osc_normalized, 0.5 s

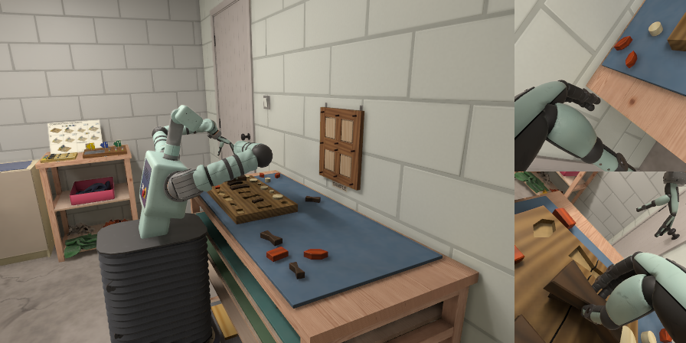R 436 132 90, 1 7 -100, 8 99 7, 15, tips 13 26 104, 18 53 105, 4 54 105. L 498 461 144, -1 -1 -100, -97 25 0, 81, tips 13 10 103, 18 -89 104, 3 -90 105. Base. Camera -111 -1420 568, 38 89 -27, 91 -40 -3

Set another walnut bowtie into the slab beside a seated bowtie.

[-0.023, 0.048, 0.003, 0.002, -0.005, 0.008, 1.00, 0.000, 0.000, 0.000, 0.000, 0.000, 0.000, 0.000, 0.000, 0.000, -0.001, -0.002, 0.001, 0.000, 0.000, 0.000, -1.00, 0.000, 0.000, 0.000, 0.000, 0.000, 0.000, 0.000, 0.000, 0.000, 0.000, 0.000, 0.000]
